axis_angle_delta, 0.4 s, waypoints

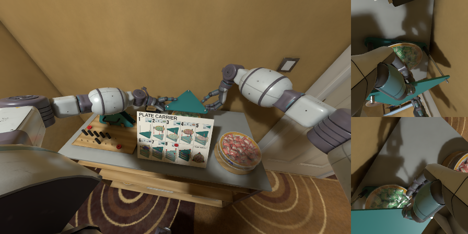R 776 71 200, -22 75 -62, 10 -62 -78, 31, tips 21 32 154, 30 84 154, 6 84 154. L 732 280 191, 52 -83 19, -8 17 98, 1, tips 22 -46 153, 30 -67 154, 6 -68 154. Base. Head 22 46. Camera 120 30 708, 65 26 -72, 37 -93 0

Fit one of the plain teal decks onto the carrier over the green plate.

right position: -1.0 4.3 0.5; gripper: 3.2; thumb: 0.0 0.0 0.0; index: 0.0 0.0 0.0; middle: 0.0 0.0 0.0
left position: 0.0 0.0 0.1; rotation: -0.99 -0.13 0.10 0.2; gripper: 0.0; thumb: 0.2 -2.1 -0.8; index: -0.1 1.1 -0.5; middle: 0.0 0.7 -0.3
base: 0.0 0.0 0.0
